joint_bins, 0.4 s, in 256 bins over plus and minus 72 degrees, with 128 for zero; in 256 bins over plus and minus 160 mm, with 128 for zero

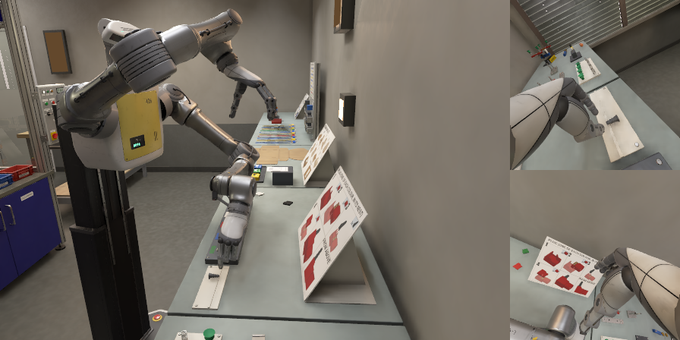R joints 101 47 -59 107 -104 99 -101, 541 -25 1334, 0 0 -100, 100 0 0, 104, tips 9 -10 133, 25 112 135, 7 113 135, -11 113 131. L joints 51 17 -71 99 57 -53 12, 484 -173 913, -19 -9 -98, -25 97 -4, 10, tips 15 -32 134, 17 -69 135, 6 -47 80, -11 -44 71. Torso joints 851. Base. Camera 878 -979 1475, -31 90 -30, 95 32 -3

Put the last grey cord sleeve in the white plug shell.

128 128 128 128 128 128 128 255 128 128 128 128 128 128 128 128 128 128 128 128 127 127 127 129 126 128 129 25 128 128 128 128 128 128 128 128 128 128 128 128 128 128 128 128
